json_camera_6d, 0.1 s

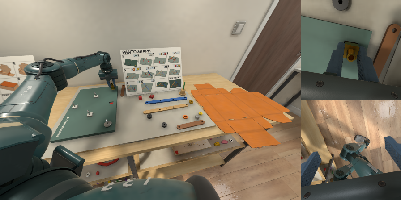R 482 282 152, 0 78 63, 17 62 -77, 110. L -276 -105 728, -4 66 75, 98 -12 15, 23. Base. Camera 427, 0 -78 -63
{"right": {"position": [0.482, 0.282, 0.152], "rotation": [0.986, -0.104, 0.132, 0.168, 0.618, -0.768], "gripper": 0.110}, "left": {"position": [-0.276, -0.105, 0.728], "rotation": [-0.195, -0.744, 0.640, 0.980, -0.124, 0.155], "gripper": 0.023}, "base": [0.000, 0.000, 0.000]}

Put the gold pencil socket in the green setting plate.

{"right": {"position": [0.482, 0.282, 0.152], "rotation": [0.986, -0.104, 0.132, 0.169, 0.618, -0.768], "gripper": 0.110}, "left": {"position": [-0.276, -0.100, 0.732], "rotation": [-0.198, -0.744, 0.639, 0.979, -0.126, 0.158], "gripper": 0.013}, "base": [0.000, 0.000, 0.000]}
